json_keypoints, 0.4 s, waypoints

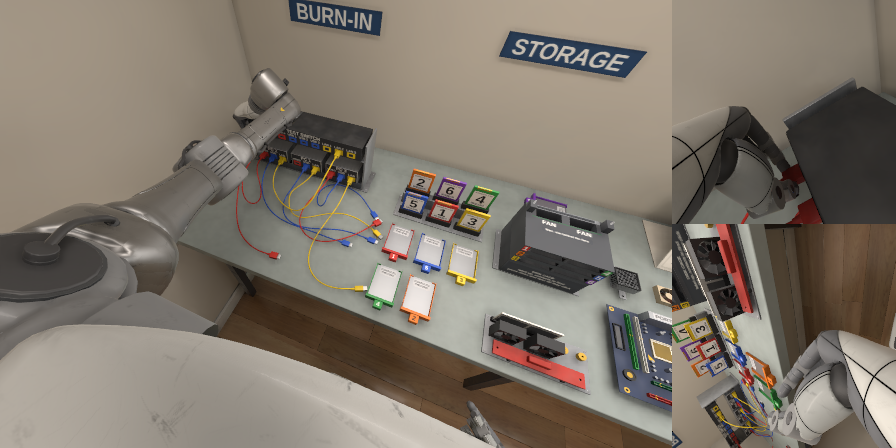R 229 -224 89, 62 71 32, 49 -4 -87, 9, tips 16 33 135, 16 68 135, 7 47 80, -11 44 71. L 755 577 160, 11 3 -99, 1 -100 -3, 3, tips 17 -39 133, 17 -68 135, 7 -48 68, -11 -46 60. Base. Head 22 55. Camera 117 27 756, 53 22 -82, 38 -93 0
{"right": {"points": [153.9, -309.9, 51.4, 221.8, -223.5, 101.9, 235.8, -224.7, 76.9], "thumb": [15.6, 32.6, 134.5], "index": [16.4, 68.2, 135.3], "middle": [7.2, 46.7, 80.1], "ring": [-10.7, 43.8, 70.9]}, "left": {"points": [742.3, 573.5, 278.8, 755.4, 565.5, 159.2, 755.2, 588.5, 159.9], "thumb": [16.7, -38.8, 133.1], "index": [16.5, -67.7, 135.1], "middle": [7.2, -48.4, 68.0], "ring": [-11.2, -46.3, 60.3]}, "base": [0.0, 0.0, 0.000], "head": [0.385, 0.959]}

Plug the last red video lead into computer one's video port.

{"right": {"points": [154.6, -309.9, 51.4, 222.5, -223.5, 101.7, 236.4, -224.7, 76.7], "thumb": [15.4, 32.4, 133.9], "index": [16.4, 68.0, 135.3], "middle": [7.1, 46.8, 80.2], "ring": [-10.7, 43.9, 70.6]}, "left": {"points": [751.0, 572.7, 278.7, 764.7, 566.3, 159.2, 764.6, 586.3, 159.8], "thumb": [22.7, -86.7, 103.0], "index": [30.6, -10.7, 91.9], "ring": [-11.2, -46.0, 60.1]}, "base": [0.1, 0.0, 0.000]}
